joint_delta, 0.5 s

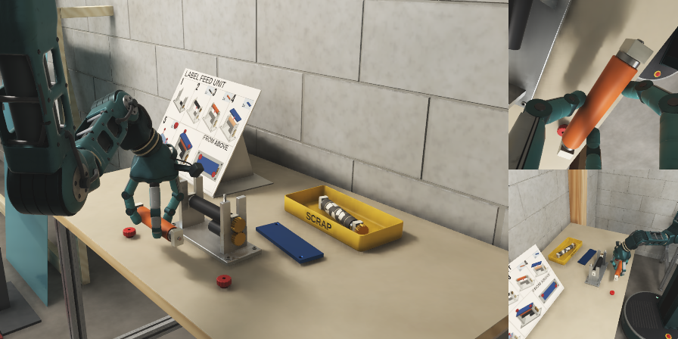R joints -29 1 104 -27 -75 -135, 414 128 85, 0 1 -100, -96 28 0, 56, tips 0 -19 155, 39 23 153, -39 23 153. Torso joints 810. Base. Camera -306 -620 552, 77 55 -33, 58 -82 0

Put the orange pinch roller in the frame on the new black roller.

R609658492574413356485t500511496i494496499m506497499 B500500500
